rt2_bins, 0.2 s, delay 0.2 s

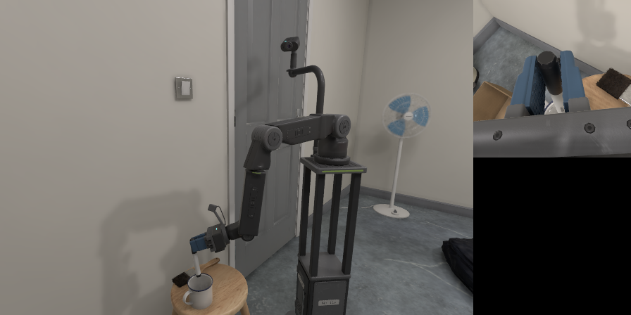R 524 133 661, 96 3 -29, -1 -99 -15, 19. Camera 444 931 1148, -8 -97 -22, -100 8 0

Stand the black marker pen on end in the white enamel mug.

0 129 126 103 130 128 126 255
